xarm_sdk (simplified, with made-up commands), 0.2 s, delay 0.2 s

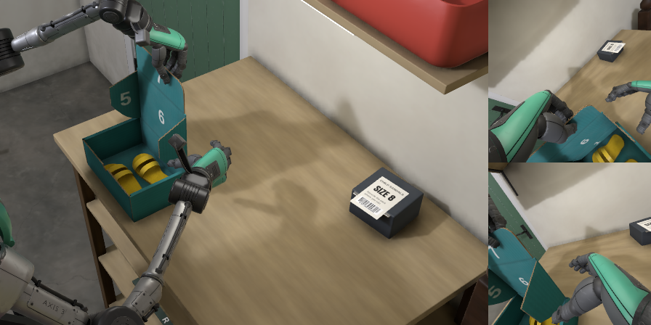R 543 54 959, -2 87 -49, 100 3 1, 92, tips 15 -7 125, 21 100 125, 4 100 125, -12 101 122, -28 100 105. L 550 162 1096, -4 1 -100, -100 7 4, 0, tips 15 -39 124, 20 -52 125, 4 -50 126, -13 -48 122, -27 -49 109. Base. Camera 68 -960 1978, 37 63 -68, 86 -51 0
right.set_servo_cartesian([543.4, 54.0, 958.5, 179.3, -60.6, 92.1])
right.set_gripper_position(816)
right.move_thumb(15.0, -6.8, 124.5)
right.move_index(21.2, 100.3, 125.5)
right.move_middle(3.7, 100.4, 125.4)
right.move_ring(-12.4, 101.1, 121.6)
right.move_little(-28.2, 100.2, 104.6)
left.set_servo_cartesian([550.0, 162.4, 1096.1, 177.6, 0.2, -93.9])
left.set_gripper_position(0)
left.move_thumb(14.9, -38.6, 124.2)
left.move_index(20.2, -52.2, 124.8)
left.move_middle(3.6, -50.0, 125.5)
left.move_ring(-13.0, -47.7, 121.8)
left.move_little(-27.3, -49.2, 109.4)
base.move(0.0, 0.0, 0.0)

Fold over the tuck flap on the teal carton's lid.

right.set_servo_cartesian([547.1, 53.2, 956.9, 179.9, -60.2, 91.5])
right.move_thumb(14.9, -6.3, 124.5)
right.move_index(21.2, 100.9, 125.5)
right.move_middle(3.8, 99.9, 125.2)
right.move_ring(-12.4, 101.3, 121.6)
right.move_little(-28.3, 100.3, 104.6)
left.set_servo_cartesian([553.6, 161.9, 1092.2, 177.5, 0.2, -93.9])
left.move_thumb(14.9, -57.6, 116.2)
left.move_index(19.7, -44.2, 121.2)
left.move_middle(4.9, -43.8, 121.7)
left.move_ring(-12.1, -44.6, 120.3)
left.move_little(-27.3, -49.8, 109.3)
base.move(-2.4, 0.0, 0.0)
